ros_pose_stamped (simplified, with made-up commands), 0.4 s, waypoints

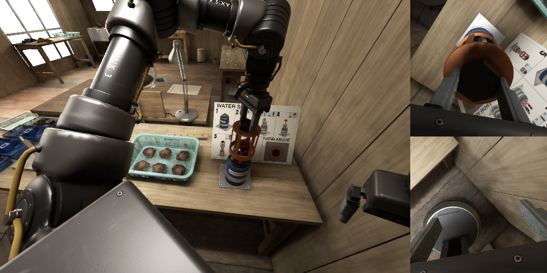R 370 -125 359, 19 -23 -95, 6 -97 25, 110. L 534 216 324, 0 0 -100, 49 87 0, 50. Head 40 41. Camera 115 55 631, 58 49 -65, 64 -76 0
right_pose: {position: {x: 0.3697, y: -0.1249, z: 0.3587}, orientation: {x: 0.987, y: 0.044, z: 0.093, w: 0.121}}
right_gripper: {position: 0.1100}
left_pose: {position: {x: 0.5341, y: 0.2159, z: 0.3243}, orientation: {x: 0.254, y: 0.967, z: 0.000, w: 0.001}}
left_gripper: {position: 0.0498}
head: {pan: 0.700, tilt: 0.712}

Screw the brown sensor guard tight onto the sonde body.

right_pose: {position: {x: 0.3692, y: -0.1253, z: 0.3592}, orientation: {x: 0.988, y: 0.038, z: 0.092, w: 0.121}}
left_pose: {position: {x: 0.5332, y: 0.2155, z: 0.2921}, orientation: {x: 0.258, y: 0.966, z: 0.000, w: 0.003}}
left_gripper: {position: 0.0398}
head: {pan: 0.697, tilt: 0.713}
